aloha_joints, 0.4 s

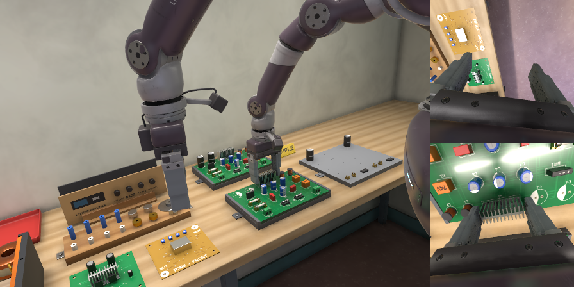R joints 7 41 46 62 0 31 27, 492 -244 39, 0 0 -100, 57 82 0, 71. L joints -1 38 -5 101 0 46 37, 494 178 235, 0 0 -100, -59 81 0, 94. Torso joints 756. Base. Camera 205 538 482, 47 -81 -36, -88 -46 -11
[-0.022, 0.667, -0.088, 1.764, 0.003, 0.800, 0.647, 1.00, 0.129, 0.717, 0.798, 1.089, 0.006, 0.537, 0.467, 0.75, 0.756, 0.000, 0.000, 0.000]

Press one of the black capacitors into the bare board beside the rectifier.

[-0.023, 0.666, -0.088, 1.765, 0.003, 0.799, 0.647, 1.00, 0.156, 0.601, 0.794, 1.162, 0.006, 0.583, 0.440, 0.75, 0.756, 0.000, 0.000, 0.000]
